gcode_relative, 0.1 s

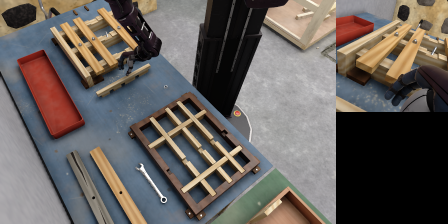R 27 -490 78, 23 -36 -90, -84 -54 0, 32, tips 12 17 104, 20 61 105, 5 61 105, -8 34 55, -18 33 50. Base. Camera 779 -386 875, -55 6 -84, 11 99 1

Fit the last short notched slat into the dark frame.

G91 G1 X0.0 Y0.0 Z-6.0 A0.0 B0.0 C0.0 S31.5
